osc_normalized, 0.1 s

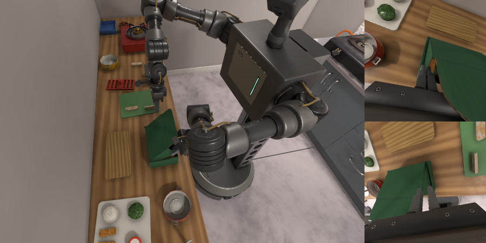R 496 -113 193, 15 25 -96, -10 -96 -27, 13. L 481 104 115, 54 -8 -84, -9 -100 4, 1. Base. Camera 601 484 931, -22 -53 -82, -94 33 4

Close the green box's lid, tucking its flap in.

[0.027, 0.079, -0.033, 0.053, 0.089, 0.025, 0.75, 0.000, 0.000, 0.000, 0.000, 0.000, 0.000, 0.95, 0.000, 0.000, 0.000]
